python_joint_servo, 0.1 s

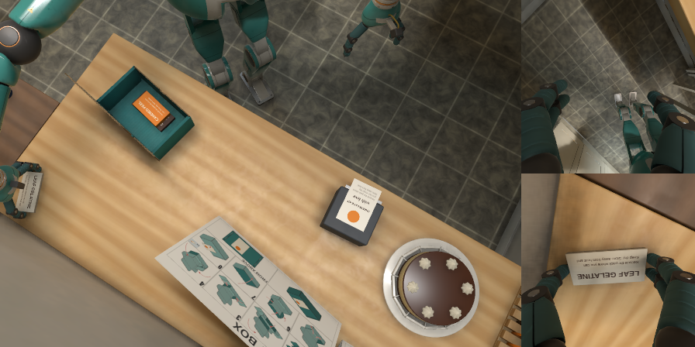R joints 49 82 -55 32 -80 79 -6, 353 -755 15, -3 -3 -100, -83 56 0, 109, tips 0 -65 145, 12 61 147, -12 63 146. L joints 85 73 -65 115 -90 84 -36, 450 220 149, 17 -4 -98, -15 -99 1, 114, tips 0 66 145, 12 -65 147, -12 -65 146. Torso joints 481. Base. Camera 811 -273 1105, -19 9 -98, 45 89 -1
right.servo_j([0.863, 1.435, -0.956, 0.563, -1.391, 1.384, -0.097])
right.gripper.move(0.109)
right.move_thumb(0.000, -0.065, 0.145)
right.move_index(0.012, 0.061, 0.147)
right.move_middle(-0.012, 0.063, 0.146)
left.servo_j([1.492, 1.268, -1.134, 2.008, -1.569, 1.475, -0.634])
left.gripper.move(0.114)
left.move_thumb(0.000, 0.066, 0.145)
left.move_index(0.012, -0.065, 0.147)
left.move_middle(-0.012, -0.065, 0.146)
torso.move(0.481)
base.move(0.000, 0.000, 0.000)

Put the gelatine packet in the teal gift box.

right.servo_j([0.862, 1.435, -0.956, 0.564, -1.390, 1.386, -0.096])
right.gripper.move(0.095)
right.move_thumb(0.000, -0.062, 0.146)
right.move_index(0.012, 0.057, 0.147)
right.move_middle(-0.012, 0.054, 0.147)
left.servo_j([1.493, 1.267, -1.134, 2.008, -1.569, 1.476, -0.633])
left.gripper.move(0.115)
left.move_thumb(0.000, 0.067, 0.146)
